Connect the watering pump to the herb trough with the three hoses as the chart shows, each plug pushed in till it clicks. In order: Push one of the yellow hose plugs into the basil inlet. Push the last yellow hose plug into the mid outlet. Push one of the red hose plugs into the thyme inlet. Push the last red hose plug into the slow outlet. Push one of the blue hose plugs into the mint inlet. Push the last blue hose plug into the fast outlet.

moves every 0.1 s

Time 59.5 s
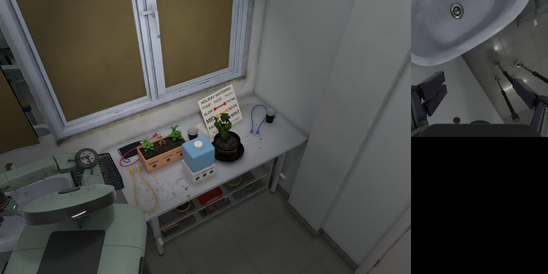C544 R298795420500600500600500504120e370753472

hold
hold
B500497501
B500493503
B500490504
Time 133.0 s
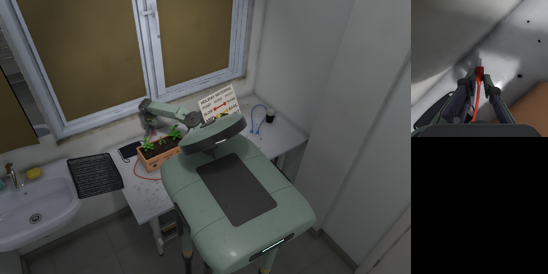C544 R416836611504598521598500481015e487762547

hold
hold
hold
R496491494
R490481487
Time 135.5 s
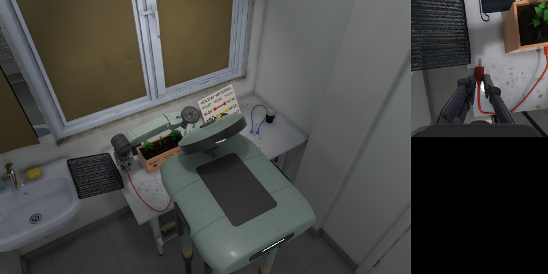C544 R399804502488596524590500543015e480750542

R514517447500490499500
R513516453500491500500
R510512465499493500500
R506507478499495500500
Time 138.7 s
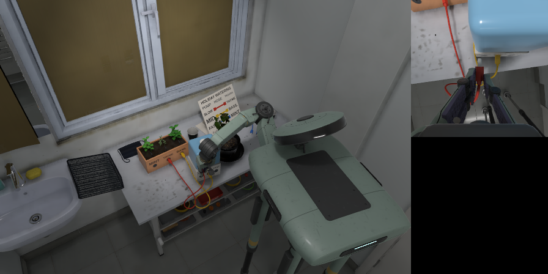C544 R498810508489596524592500540015e572749552

B496488496
B498493498
hold
hold
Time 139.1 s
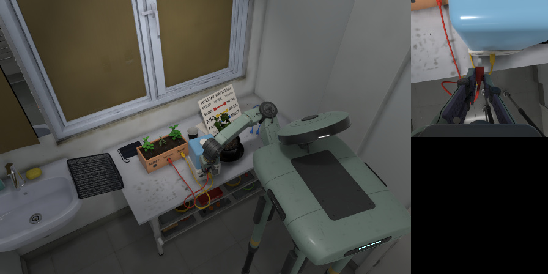C544 R501810508489596525592500539015e576749552

hold
hold
hold
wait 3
R500510500500499500500
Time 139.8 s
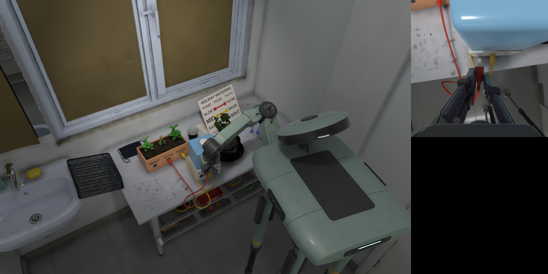C544 R501810508490596525592500539015e576749552

R500522501500498500500
R500534501499498500500
R500541501499497500500
R500540501
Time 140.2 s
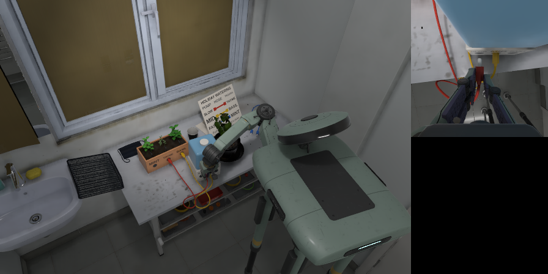C544 R501824509489597524591500542015e575755554

R500534501500498500500
R500524501
R500517501
R500509501
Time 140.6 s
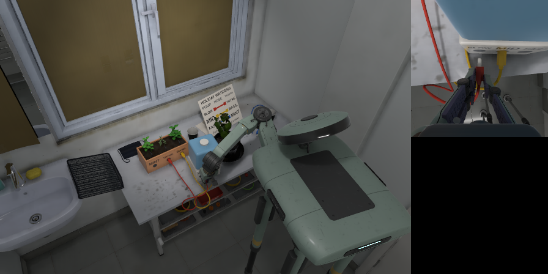C544 R501836509489597523590500543015e573760555

hold
hold
hold
R498499504499500500500
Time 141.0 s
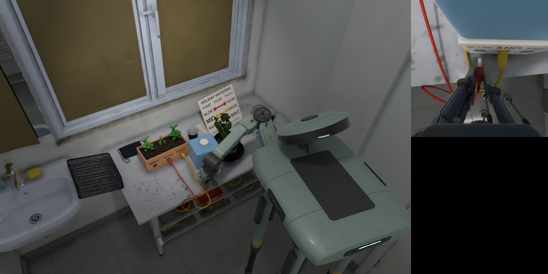C544 R501836509489597523590500543015e573761556

R497499507
R497499508
R497500506
R497500505
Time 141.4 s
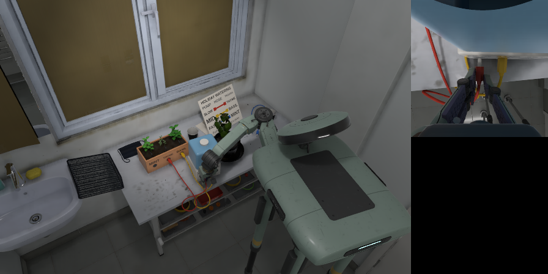C544 R500836513489597522590500543015e575761556

R498500505
R499500503
hold
hold
R499499504
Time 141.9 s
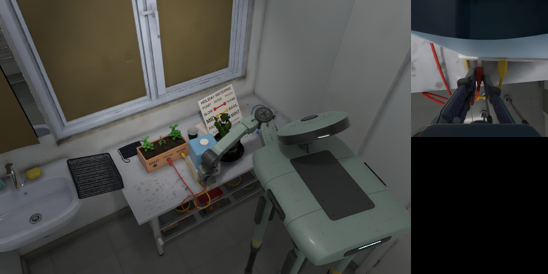C544 R499836514489597522590500544015e575761556

R497500506500500499500
R497500508
R497500508
R496500509
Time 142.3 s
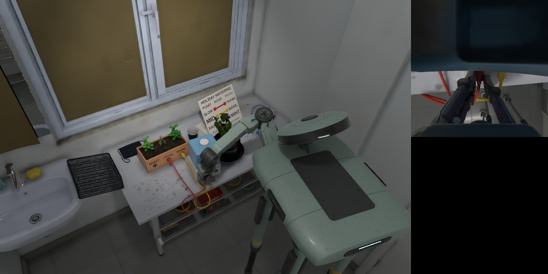C544 R498836515490597521590500544015e576761556

R496500511
R496500510502500501500
hold
hold
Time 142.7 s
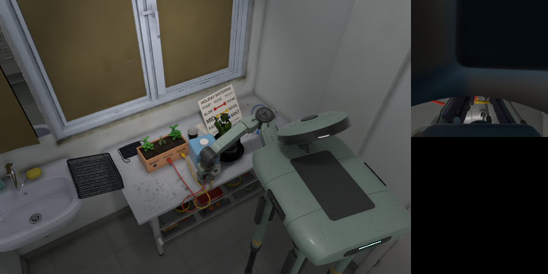C544 R498836517490597521590500544015e576762556

hold
R499499503
R500499502
R501499501
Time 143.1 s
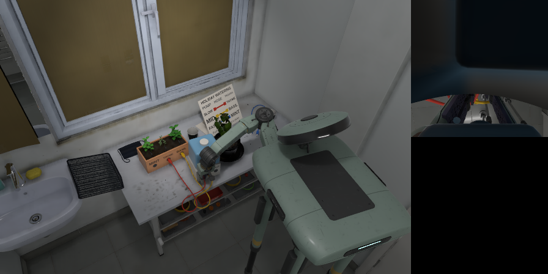C544 R498836517489597522590500544015e576762556

R501499500
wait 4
R501499499
hold
hold
hold
R500500500
hold
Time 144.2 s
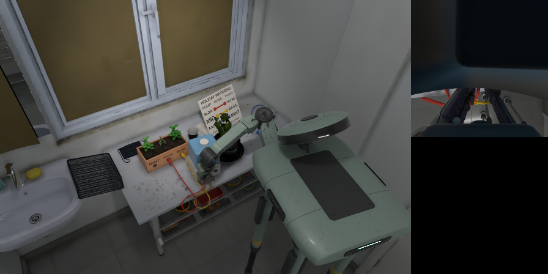C544 R498836517489597522590500544014e576761556

hold
hold
R500500500500500500514
hold
hold
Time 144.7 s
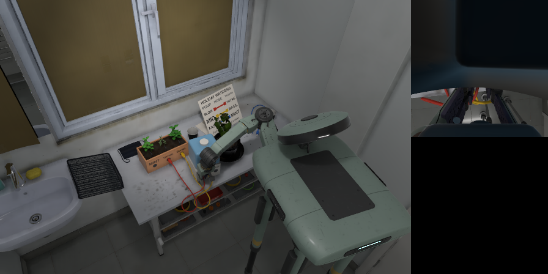C544 R498836517489597522590500544023e576761556

hold
hold
hold
R501496498
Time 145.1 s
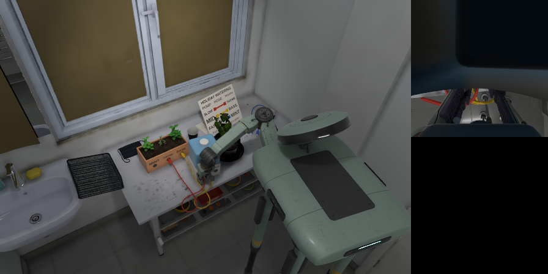C544 R498836517489597522590500544029e576761556

R503485495
R505475493
R506469491500502500500
R510468492500506500500
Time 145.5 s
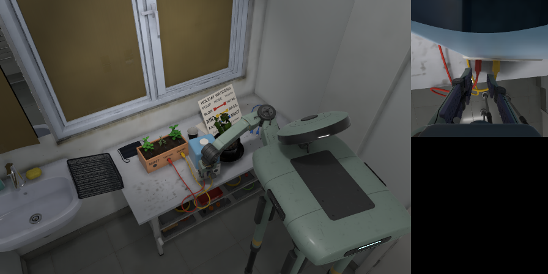C544 R500825513489597523591500542029e577756555

R518474497499514499500
R525480502499521499500
R530484506499526499500
R532485507499529499500
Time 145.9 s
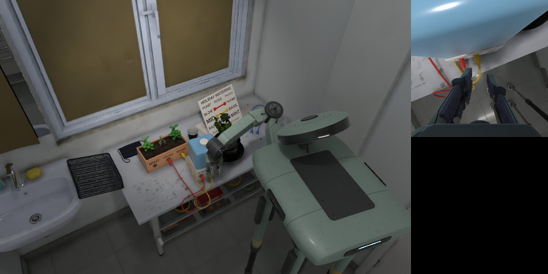C544 R511816515498597524599500510029e584749553

R533485507498530500500e524503500
R533486508499531500500e526509503
R533488509499531500500
R533489510499530499500
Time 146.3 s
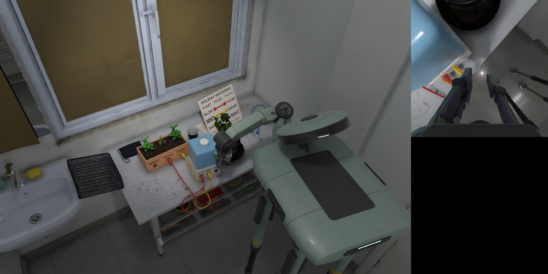C544 R526810518507598521594501465029e597749553

R534490513499530499500
R534493517498530500503
R535495521499530501500
R536497524499530500500
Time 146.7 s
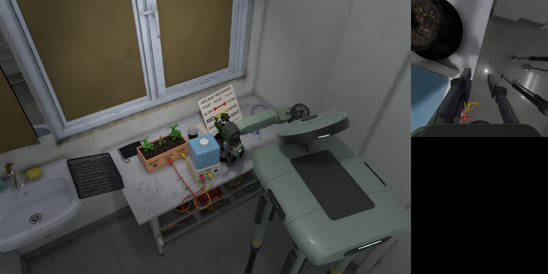C544 R539807525513598514573500431032e616748547

R537500527499530500500
R538503532499530500500
R538506537500529500500
R538509541500529501500
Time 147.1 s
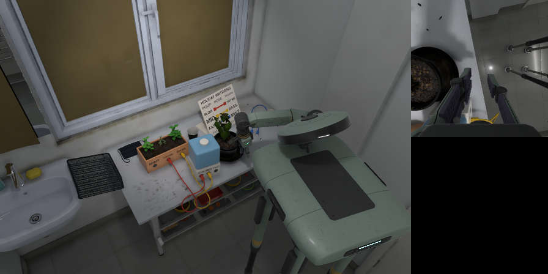C544 R558809541517598505530499405032e635750538

R537511543500529501500
R535513545501529500500
R532514546501529500500
R527513546501529501500
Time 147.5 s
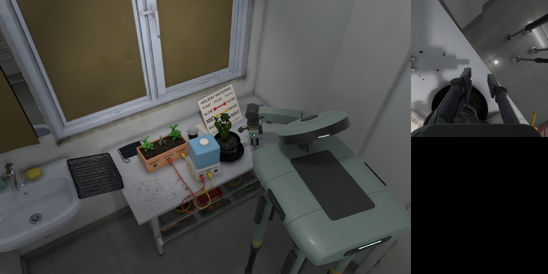C544 R571814558517599497491499400032e647755531

R521513545501529501500
R516513544501530500500
R512512543502529500500
R508512542502529501500
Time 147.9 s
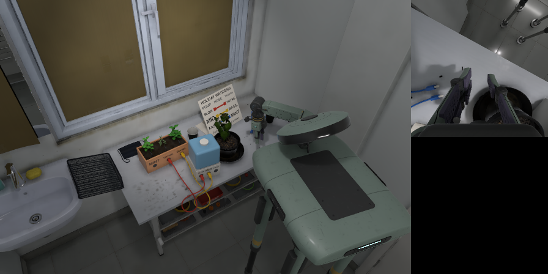C544 R579819576513599491449499414032e646757532

R505512542502530501500
R501512541502529500500
R498511540502529500500
R495511540502530500500
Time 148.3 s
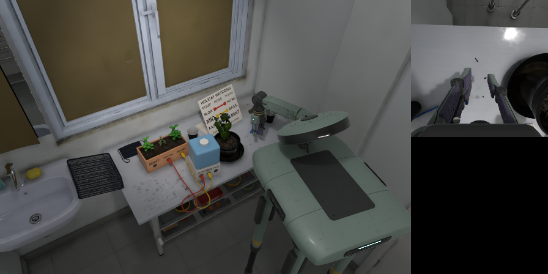C544 R581825596506599487413499451032e640761538

R494511540503530500500
R493511540503529500500
R492512540503529500500
R492511538502529500500
